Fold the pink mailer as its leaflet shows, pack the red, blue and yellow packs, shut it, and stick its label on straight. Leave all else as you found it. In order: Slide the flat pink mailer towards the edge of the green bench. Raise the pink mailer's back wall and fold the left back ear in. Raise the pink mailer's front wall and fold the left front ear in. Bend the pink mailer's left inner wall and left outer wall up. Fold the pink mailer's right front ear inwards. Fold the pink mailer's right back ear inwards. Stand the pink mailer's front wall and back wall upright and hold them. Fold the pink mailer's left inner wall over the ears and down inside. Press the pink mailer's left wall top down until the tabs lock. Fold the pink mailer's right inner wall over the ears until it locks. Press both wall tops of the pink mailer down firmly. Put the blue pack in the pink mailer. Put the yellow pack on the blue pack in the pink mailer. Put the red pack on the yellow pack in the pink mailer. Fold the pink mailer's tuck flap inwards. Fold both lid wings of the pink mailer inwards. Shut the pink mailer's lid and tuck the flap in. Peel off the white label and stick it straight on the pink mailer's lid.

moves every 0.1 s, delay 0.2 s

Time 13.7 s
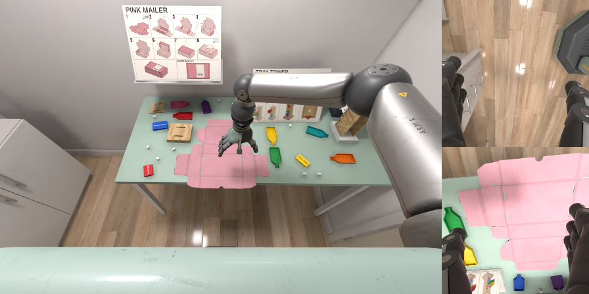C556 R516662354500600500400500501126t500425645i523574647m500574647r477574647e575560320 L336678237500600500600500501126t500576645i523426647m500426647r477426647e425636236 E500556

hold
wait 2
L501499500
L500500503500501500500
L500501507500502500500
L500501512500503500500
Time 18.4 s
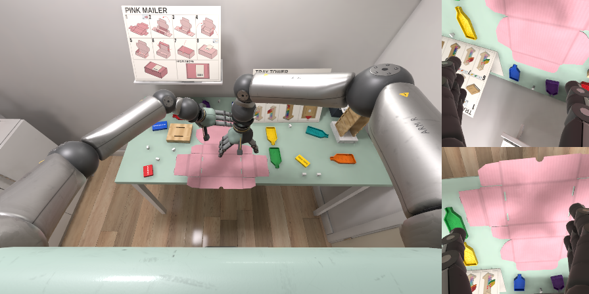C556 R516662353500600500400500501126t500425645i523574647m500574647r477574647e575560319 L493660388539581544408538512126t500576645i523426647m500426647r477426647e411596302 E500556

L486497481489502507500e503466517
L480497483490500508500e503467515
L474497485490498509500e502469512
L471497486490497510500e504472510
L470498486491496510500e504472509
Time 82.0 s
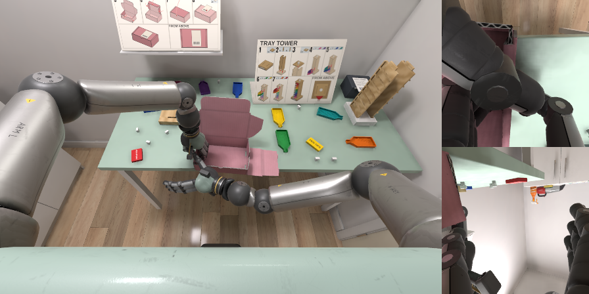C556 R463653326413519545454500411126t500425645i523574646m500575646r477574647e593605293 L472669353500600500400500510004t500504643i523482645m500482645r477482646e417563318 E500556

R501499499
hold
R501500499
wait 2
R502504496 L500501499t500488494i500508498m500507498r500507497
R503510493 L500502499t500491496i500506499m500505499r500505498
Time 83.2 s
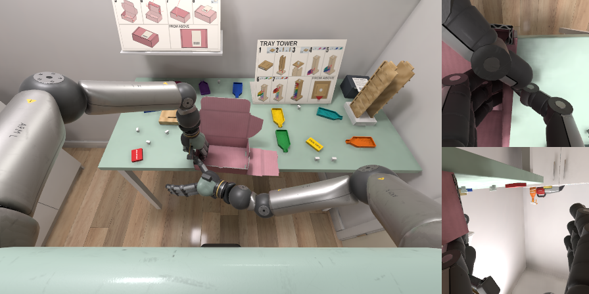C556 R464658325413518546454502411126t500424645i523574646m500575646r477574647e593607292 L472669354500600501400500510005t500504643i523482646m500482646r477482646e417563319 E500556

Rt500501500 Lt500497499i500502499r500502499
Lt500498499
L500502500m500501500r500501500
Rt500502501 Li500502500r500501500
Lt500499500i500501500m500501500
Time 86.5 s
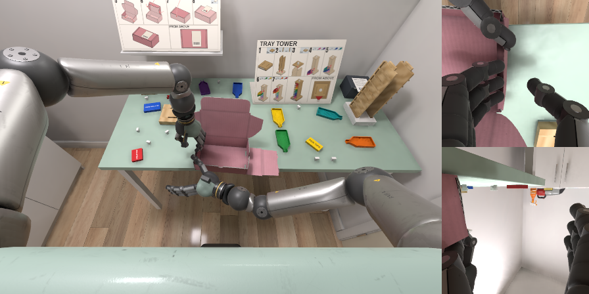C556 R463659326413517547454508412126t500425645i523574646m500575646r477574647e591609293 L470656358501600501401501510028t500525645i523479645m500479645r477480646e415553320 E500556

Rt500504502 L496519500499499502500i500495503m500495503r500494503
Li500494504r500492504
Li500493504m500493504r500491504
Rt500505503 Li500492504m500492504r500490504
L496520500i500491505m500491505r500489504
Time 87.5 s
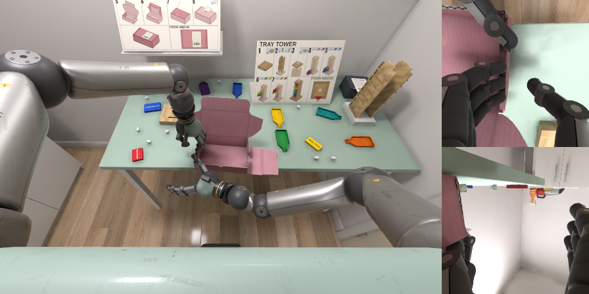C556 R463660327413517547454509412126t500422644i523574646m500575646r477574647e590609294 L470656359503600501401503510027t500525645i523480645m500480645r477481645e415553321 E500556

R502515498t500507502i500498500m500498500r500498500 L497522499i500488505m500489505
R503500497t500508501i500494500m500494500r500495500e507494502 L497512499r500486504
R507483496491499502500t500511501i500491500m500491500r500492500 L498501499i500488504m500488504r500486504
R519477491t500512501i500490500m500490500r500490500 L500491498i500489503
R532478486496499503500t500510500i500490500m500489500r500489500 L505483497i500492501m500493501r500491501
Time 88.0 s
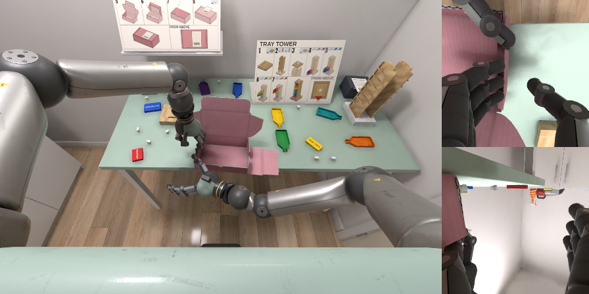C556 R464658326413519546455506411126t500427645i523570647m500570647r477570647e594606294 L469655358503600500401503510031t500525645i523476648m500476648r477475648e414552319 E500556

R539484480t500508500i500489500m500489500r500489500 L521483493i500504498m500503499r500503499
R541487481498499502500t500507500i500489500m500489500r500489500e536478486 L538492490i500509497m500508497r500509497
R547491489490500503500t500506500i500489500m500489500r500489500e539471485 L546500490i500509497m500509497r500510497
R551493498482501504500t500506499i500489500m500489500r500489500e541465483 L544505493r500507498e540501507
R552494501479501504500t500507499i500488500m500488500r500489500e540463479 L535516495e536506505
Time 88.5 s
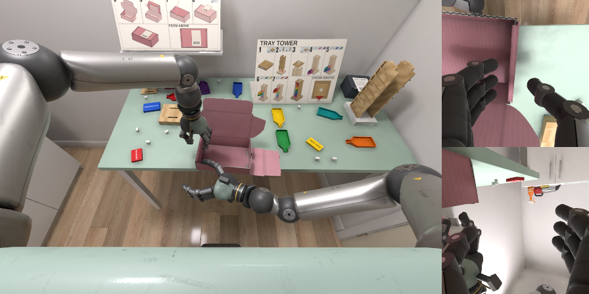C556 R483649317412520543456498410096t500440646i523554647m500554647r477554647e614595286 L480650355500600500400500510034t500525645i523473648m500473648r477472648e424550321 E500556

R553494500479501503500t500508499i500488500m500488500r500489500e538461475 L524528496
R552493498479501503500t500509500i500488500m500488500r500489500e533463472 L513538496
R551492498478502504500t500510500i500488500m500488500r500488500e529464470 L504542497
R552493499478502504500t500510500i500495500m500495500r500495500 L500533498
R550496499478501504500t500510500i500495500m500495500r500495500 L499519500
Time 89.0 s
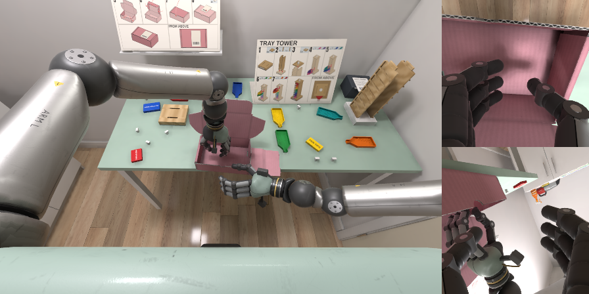C556 R512645317411530535455461420070t500450645i523537647m500537647r477538647e634574270 L494663353500600500400500509030t500525645i523477647m500477647r477476647e437559322 E500556

R542504499478502508500t500510500r500496500 L499513500
R534512501478504512500t500511500 L499512498
R528518501478504514500t500503499i500497499m500497499r500497499 L498509499
R526521502477504514500t500510498i500494499m500493499r500494499 L498509499
R525521502477505514500t500502500i500499500m500499500r500500499
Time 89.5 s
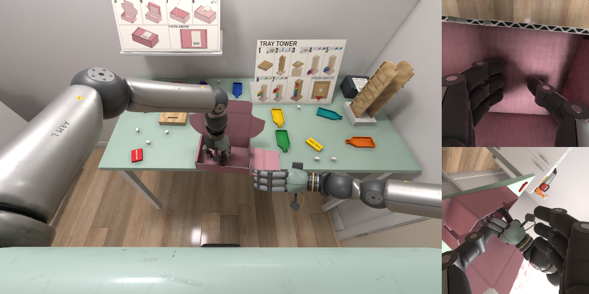C556 R535647317408529527461425446050t500463645i523531647m500531647r477531647e639568261 L495672354500600501400500509030t500525645i523477646m500477646r477477646e439563322 E500556

R525520502478506515500t500502500r500499500
R525519501478505515500t500501501r500502501 Lt500499500
R523519500479505514500i500502500m500502500
R520526498483504511500r500501500 Lm500499501
R516535495488503508500 Lt500498500
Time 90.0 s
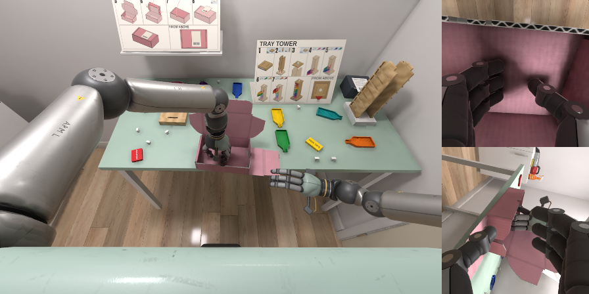C556 R548657318404515525480404482045t500467645i523529647m500529647r477529646e637576262 L495672354500600500400500510030t500525645i523477646m500478646r477477646e439563322 E500556

R511543492494502504500 Li500499501m500498501r500499501
R508550490
R507553491
R506550494
R501531509 Li500498501r500498501
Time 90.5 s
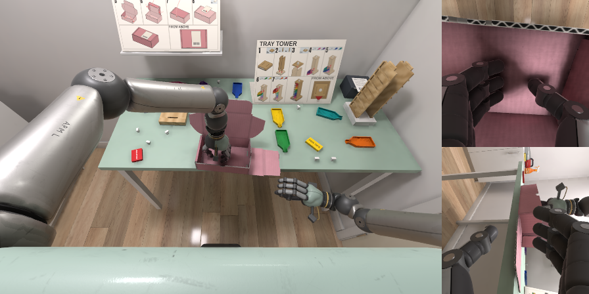C556 R557680315404508527492400502045t500468645i523531647m500530647r477530646e624602259 L495672354500600500400500510030t500525645i523478646m500478646r477478646e439563322 E500556

R496511526 Lt500497501
R493501537500500499500e482510520 Lm500497501
R493499534e483508519
R495499522
Lt500498500r500499501
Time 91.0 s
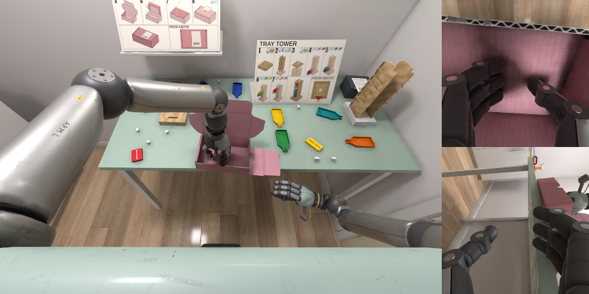C556 R557691323404508527492400502045t500468645i523531647m500530647r477530646e614612263 L495671354500600500400500509030t500525645i523477647m500477646r477477646e439563322 E500556

R500500500
hold
R500497500
R501487500500501500500
R503475500
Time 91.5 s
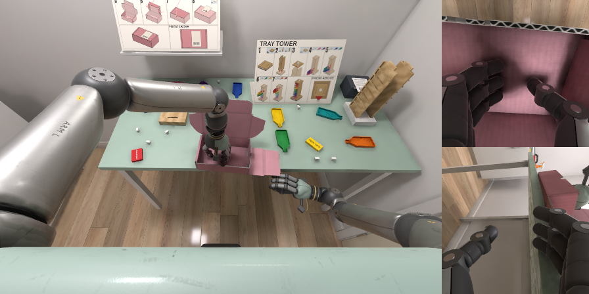C556 R556691328404509527492400502045t500468645i523531647m500530647r477530646e612613265 L495671354500600500400500510030t500524645i523477647m500477647r477477647e439563322 E500556

R502469500
R498468501r500501500
R493468501500497500500 Li500499501m500498501
R489469502500493500500
R486471504499490498500
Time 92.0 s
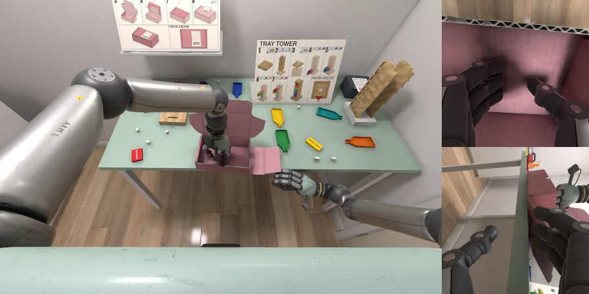C556 R556679328404509528491400502045t500468645i523531647m500530647r477529646e623601266 L495671354500600500400500510030t500524645i523477647m500477647r477477647e439563322 E500556

R484473505499488495500
R482474506499488491500r500502501
R482477505498490487500e506456524 Lt500499499
R479479505498494485500e506458517
R476480506499498485500e506466508 Li500499500r500499501
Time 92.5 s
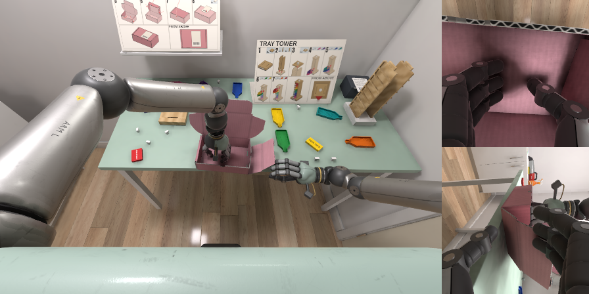C556 R548662330402518509482402501045t500468645i523531647m500530647r477530646e629578277 L494671354500600500400500510030t500525645i523477647m500477647r477477647e439563322 E500556

R474483506499499485500e504476504 Lt500498500
R472487506499499485500r500502500
R471493506499499489500 Li500499501
R474497504499500495500
R498500500500502501500r500502500
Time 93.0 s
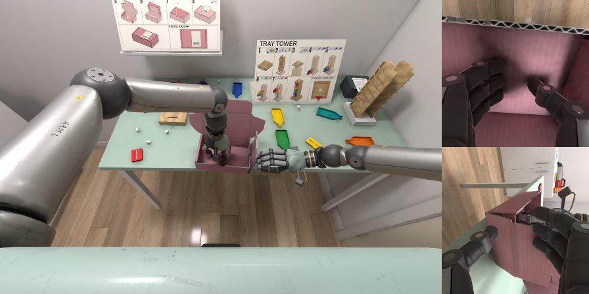C556 R537655332410542505458409502045t500468645i523531647m500530647r477530647e631566280 L495671354501600501400500510030t500525645i523477646m500478646r477477646e439563322 E500556

R525502496501504504500
R540506494500504502500
R540509494500502499500
R538514495499501495500 Lt500497501m500497502r500498502
R536517498499500491500r500499500 Lt500497500i500498501
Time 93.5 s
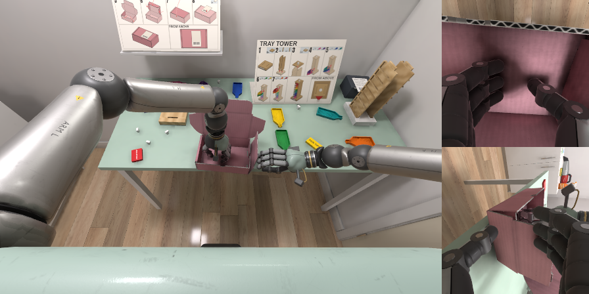C556 R541655332410544509457410504045t500468645i523531647m500530647r477532647e633566277 L495671354500600501400500510030t500525645i523477646m500478646r477477646e439563322 E500556

R530514509499500492500 Lm500496502
R523510520499500494500 Lm500496501
R514505531 Lr500498501
R506502537
R501500525
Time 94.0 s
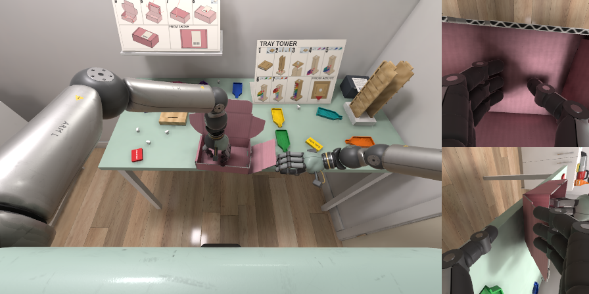C556 R560663337416554509446416506045t500468645i523531647m500530647r477531647e633565277 L495671354501600501400500510030t500525645i523477647m500477647r477477647e438563322 E500556

Lr500498501
R500499500
hold
R498499500
R490495502501500505500
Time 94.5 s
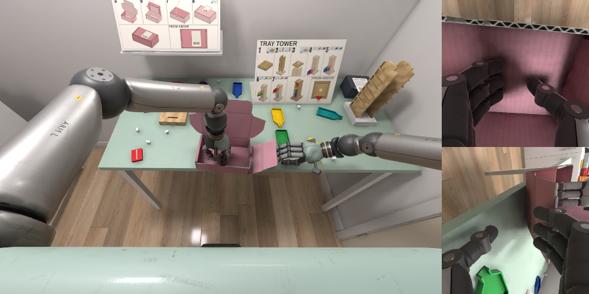C556 R561663345416554509446416506045t500468645i523531647m500530647r477531647e631566281 L495671354501600501400500510030t500524645i523477647m500477647r477477647e439563322 E500556

R482490503501500509500
R477488503501500507500
R476487503500500504500
R476486503500500502500
R477486503
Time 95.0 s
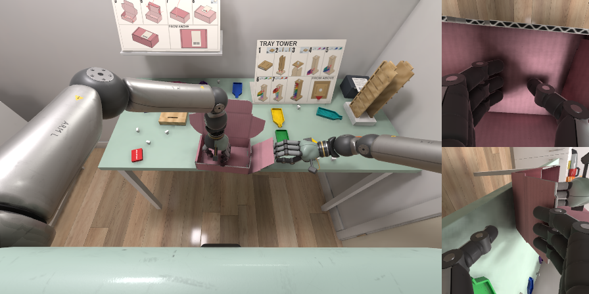C556 R554659346412547509454412505045t500468645i523531646m500530647r477531647e630568281 L495671354500600500400500510030t500525645i523477647m500477647r477477647e438563322 E500556

R477488503500500498500 Li500499500
R475490502500500495500
R475492503499500492500
R475495503499500490500e492488515 Lm500496501r500498501
R474499503499500492500
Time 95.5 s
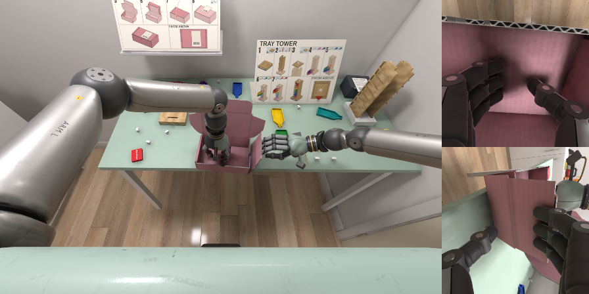C556 R541652347414549509451413505045t500468645i523530646m500530646r477531647e629566284 L495671354500600501400500510030t500524645i523477647m500477647r477477647e439563322 E500556

R475503503499500494500
R480506502499500491500
R485507502498500487500 L499506498
R489508501498500482500 L500491498m500496501
R491508501498500480500 L500472497
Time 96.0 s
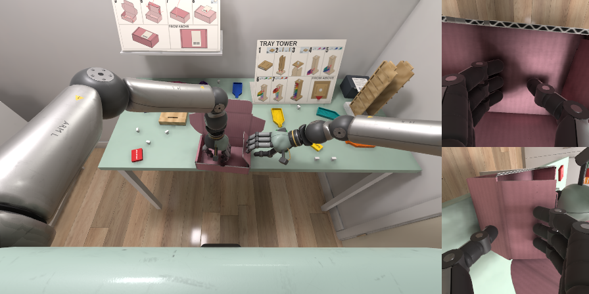C556 R530653348421561508439421506045t500468645i523530646m500530646r477530647e624563291 L495671354500600501400500510030t500524645i523477646m500477647r477477647e439563322 E500556

R495504499499500487500 L495458497500501500500t500501500m500501500r500500499
R498502498499500494500 L487455495i500501500m500503499r500501499
R498505497499500493500r500499500e488494512 L482457494e480472499
R497508498499500490500 L478461496r500501500e480468497
R497506500499500492500 L469470499t500501500e476468495
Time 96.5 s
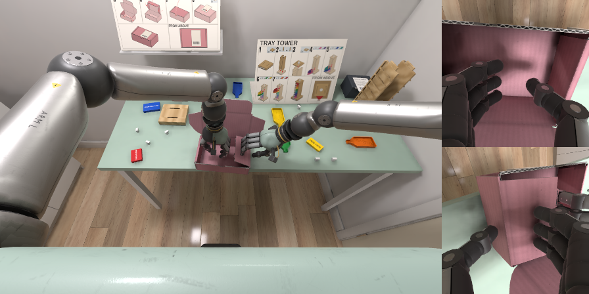C556 R527657348439579506421439509045t500468645i523531646m500531646r477531647e616557299 L492654351500600500401500511031t500524645i523477647m500475647r477476647e430551321 E500556

Ri500499500 L462478499e471478493
R499500500m500499500r500498500 L459486500e466487491
L459492500
L474496500
Rr500498500
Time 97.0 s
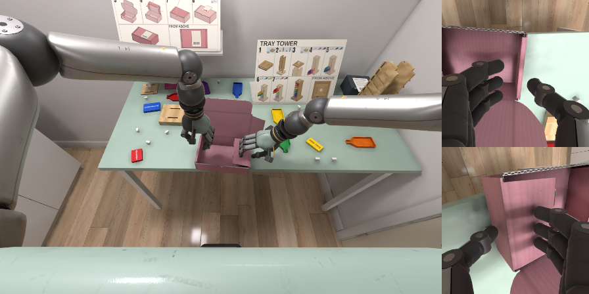C556 R526659348446584506416446509045t500468645i523531646m500531647r477531647e614556302 L474642351500600501401500511031t500525645i523477647m500476646r477477647e413539317 E500556

Rr500498500 L500500499
hold
hold
hold
L498500499
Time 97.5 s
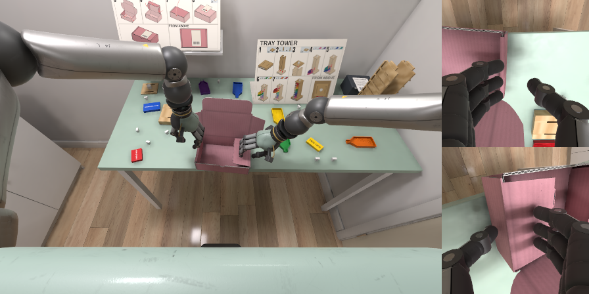C556 R526659348446584506416446509045t500468645i523531646m500531647r477531647e614556302 L469641351500600500401500511031t500525645i523477647m500476646r477477647e412539316 E500556

hold
Rr500497500
hold
hold
R497501500499500492500t500504500i500497500m500497500r500495500
R494502501498500483500t500505500i500495500m500495500r500494500
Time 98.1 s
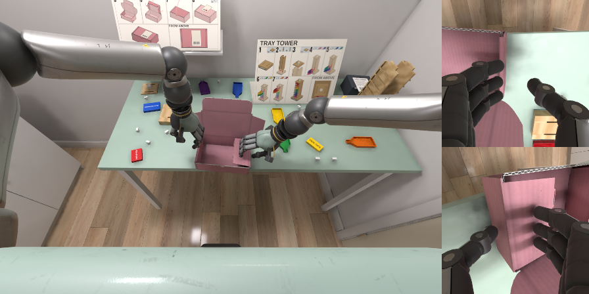C556 R526659348446584506416446509045t500468645i523531646m500531647r477531647e614556302 L469641351500600500401500511031t500525645i523477647m500476646r477477647e412539316 E500556

R492501502498500479500t500505500r500499500
R493501502498500479500t500505500i500495500m500495500
R494502501498499480500t500502499i500499500m500499500r500498499
R495504500498499480500t500505499i500499500m500499500r500495499e448490523
R495505499497500480500e446493521
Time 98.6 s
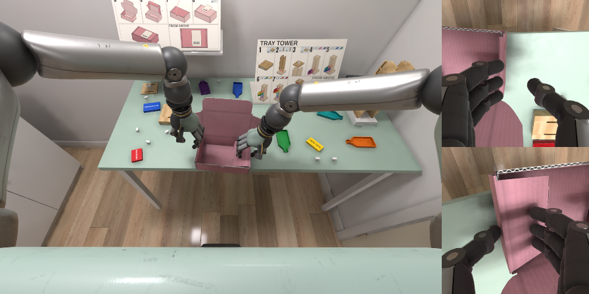C556 R525660349478597502403477510035t500473645i523525646m500525646r477529647e595550314 L469641351500600500401500511031t500525645i523477647m500476646r477477647e412539316 E500556

R496507499498500482500t500504499e449498516
R503509498499500490500t500505499i500498500m500498500r500497500
R510511497
R510511498500500501500i500498500m500497500
R506510498t500503500i500498500r500497500
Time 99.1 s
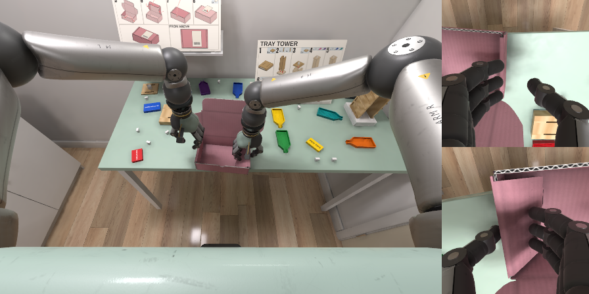C556 R526665349501600500401501510030t500477644i523524646m500525646r477524646e579549320 L469642351500600500401500511031t500525645i523477647m500476646r477477647e413540316 E500556

R503510498t500503500i500497500m500497500
R502509498r500497500
R501505498t500503500i500497500m500497500r500497500
hold
Rt500501500i500499500
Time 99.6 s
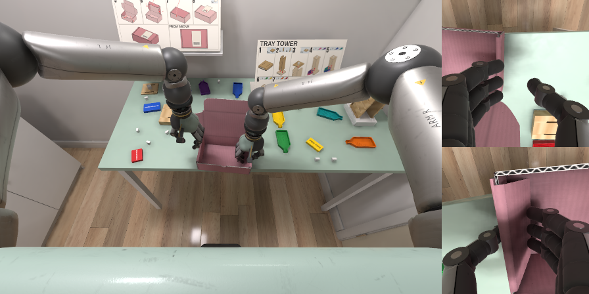C556 R527669349500600500401500510024t500480644i523522646m500522646r477521646e579551319 L469642351500600500401500511031t500525645i523477647m500476646r477477647e412540316 E500556

Rr500499500
Rr500498500
R501501499t500507498i500496499m500496499r500495499
R502500499t500508497m500495499
Rt500510497i500494499m500494499r500494499
R502499499t500510496m500494498r500493498
R501498499t500511496i500494498m500493498
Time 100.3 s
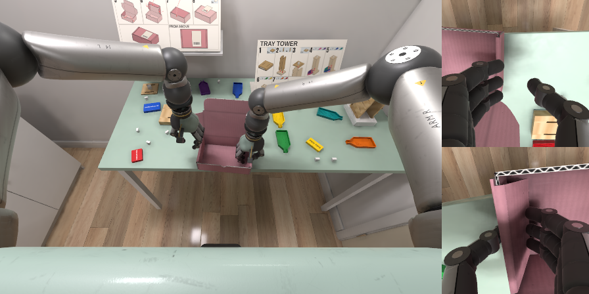C556 R528669349500600500401500510022t500481644i523521646m500520646r477520646e580552319 L469642351500600500401500511031t500525645i523477647m500476646r477477647e412540316 E500556

R501497499t500512496i500493498m500493498r500492498
R500496499t500513495m500493498
Rt500513495i500493498m500493498r500492498
R500497499t500514495m500492498
R500497499t500515494i500492498r500491498
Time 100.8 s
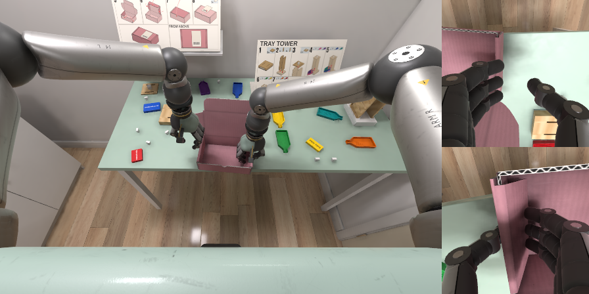C556 R528668349500600500401500510019t500482644i523519646m500519646r477519646e580551319 L469642351500600500401500511031t500525645i523477647m500476646r477477647e412540316 E500556

hold
Rt500517493i500491497m500491497r500490497
hold
Rt500518492i500490497m500490497r500489496
hold
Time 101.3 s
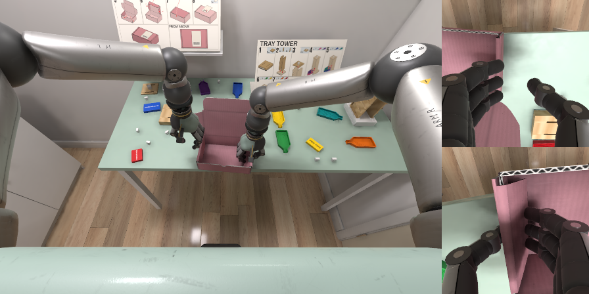C556 R528667349500600500401500510019t500482644i523519646m500519646r477519647e580551319 L469642351500600500401500511031t500525645i523477647m500476646r477477647e412540316 E500556

Rt500519491i500489497m500489496r500488496
Rt500520491
Rt500521490i500489496m500489496r500488496
R500498499
R500497499
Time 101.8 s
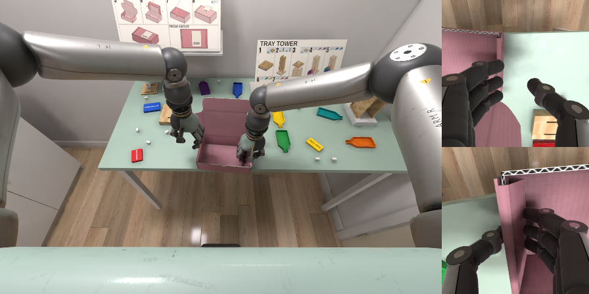C556 R528667349500600500401500510014t500485643i523517646m500516645r477516646e580551319 L469642351500600500401500511031t500525645i523477647m500476646r477477647e412540316 E500556

R500497499i500490497m500490497r500489496
R500497499
Rt500514494m500492498r500491497
Ri500492498
Ri500491497m500492497r500491497
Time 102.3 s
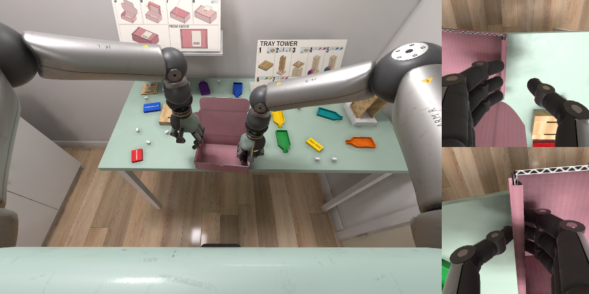C556 R528667349500600500401500510004t500491641i523513645m500513645r477512644e580550319 L469642351500600500401500511031t500525645i523477647m500476646r477477647e412540316 E500556

Rt500515493m500491497r500490497
R500500498t500513494i500491497m500492497r500491497
R500503498t500510496i500494498m500494498r500493498
R500505499t500507497i500495499m500495499r500494498
R501506500t500505498i500496499m500496499r500496499
R500506499t500504498i500497499m500497499
